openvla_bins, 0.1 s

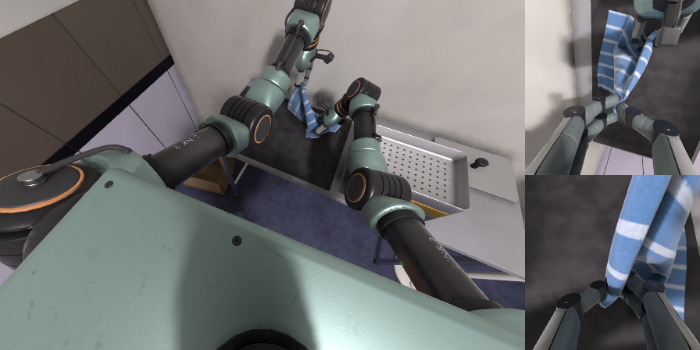R 219 -192 737, -34 21 92, 45 -82 36, 0, tips 0 -6 145, 12 3 146, -12 5 147. L 144 -342 642, 11 23 97, -42 89 -17, 0, tips 0 13 143, 12 0 145, -12 4 144. Base. Camera 1426, 0 -45 -89

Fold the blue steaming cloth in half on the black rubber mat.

128 128 128 128 128 128 0 128 128 128 128 128 128 128 128 128 128 128 128 128 128 128 0 128 128 128 128 128 128 128 128 128 128 128 128
